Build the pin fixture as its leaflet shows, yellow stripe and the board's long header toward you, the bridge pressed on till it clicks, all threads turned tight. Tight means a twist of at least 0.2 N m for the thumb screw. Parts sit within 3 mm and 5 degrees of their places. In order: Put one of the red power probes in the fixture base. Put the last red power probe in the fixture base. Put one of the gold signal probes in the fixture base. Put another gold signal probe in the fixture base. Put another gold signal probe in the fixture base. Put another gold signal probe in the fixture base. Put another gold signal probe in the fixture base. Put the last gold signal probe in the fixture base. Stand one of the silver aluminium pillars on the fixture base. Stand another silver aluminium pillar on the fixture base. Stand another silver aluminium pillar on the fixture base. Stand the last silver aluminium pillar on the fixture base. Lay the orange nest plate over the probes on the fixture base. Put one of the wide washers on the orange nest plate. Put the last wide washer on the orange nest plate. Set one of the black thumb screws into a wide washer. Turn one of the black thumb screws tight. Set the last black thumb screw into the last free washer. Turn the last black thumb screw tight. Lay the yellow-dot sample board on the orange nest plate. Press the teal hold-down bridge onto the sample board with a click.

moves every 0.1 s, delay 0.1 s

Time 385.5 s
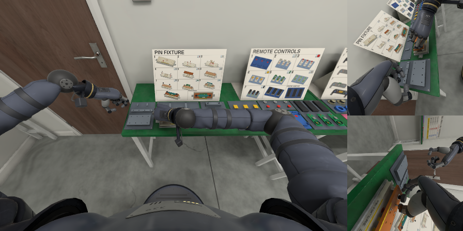C552 R485620344497571571400502494035t514522624i524572625m507571625r490540566l479540559e590578305 L432606341501600500419501442012t518472606i517434608m507457574r490460566l479461559e365564265 E500552

R504500501499468501500
R504498502499477501500
R502497503500490501500i500499500m500498500
Rt501504500i500495500m500494500
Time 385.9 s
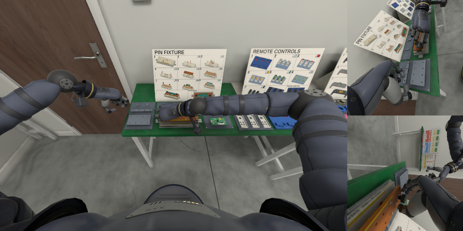C552 R486619344473570566407500462035t514522624i524571625m507571626r490540566l479540559e595561306 L432606341501600500419501442012t518472606i517434608m507457574r490460566l479461559e365564265 E500552

hold
R501500500t500504500i500495500m500494499
Rt500504500i500495500m500494499
Ri500495500m500499500
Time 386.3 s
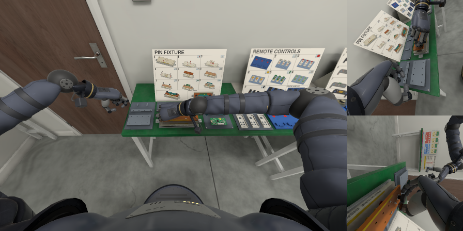C552 R486619344473571566408500462023t515527624i524565626m507564626r490540566l479540559e595561307 L432606341501600500419501442012t518472606i517434608m507457574r490460566l479461559e365564265 E500552

Rt500504500i500495500
Rt500501500i500499500m499498500
Rt501514496i499493497m499491496r500500499l500500499
Rt503526491i498487495m499485494r500500497l500500497
Rt502524492
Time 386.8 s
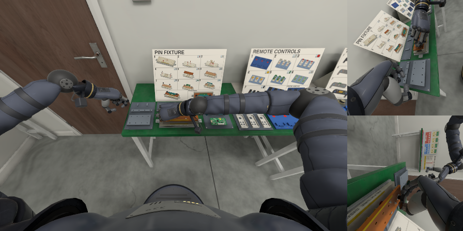C552 R486619344473571566408500462018t515530624i524562625m506563625r490540564l479540558e595561307 L432606341501600500419501442012t518472606i517434608m507457574r490460566l479461559e365564265 E500552

Rt503525491i497487496m499486494r500500497
Rr500500497l501501498
Rt503525490i497486495m500485493l501501498
Rt503529488i498484494m500484492r500500497l501501498
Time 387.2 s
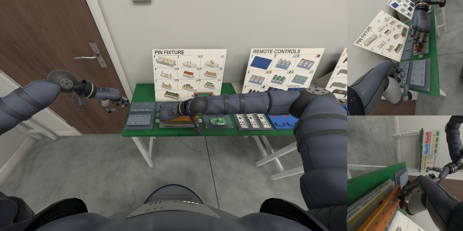C552 R486619344473571566408500462018t515530624i523562625m506563625r490540561l479541555e595561307 L432606341501600500419501442012t518472606i517434608m507457574r490460566l479461559e365564265 E500552

Rt504532486i498483493m500482491l500500498
R499500499500504500500r500501497l500500498
R498500499500512500500l500500498
R498500499500517500500l500501498
R498500499500518500500r499501499
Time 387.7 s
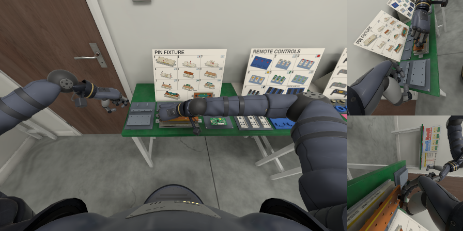C552 R486620344481571568404501472017t514530624i525561625m507563625r491541558l479541552e594571305 L432606341501600500419501442012t518472606i517434608m507457574r490460566l479461559e365564265 E500552

R498500500500519500500
R498499500500519501500t507533485i496486495m498483492r499501499
R499499500501519500500
R499499502501519500500
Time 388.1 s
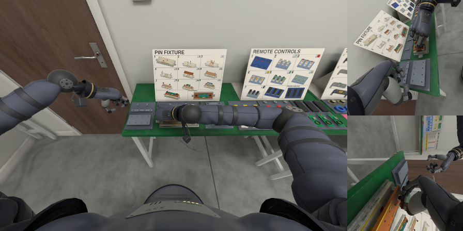C552 R485620344499571570400500499017t512530624i524559624m507563624r490542557l478542551e588582304 L432606341501600500419501442012t518472606i517434608m507457574r490460566l479461559e365564265 E500552

R498499503501519500500
R499499504501519500500
R499499505501519500500
R499499505500520500500t509532485i498489495m498482492r500501499
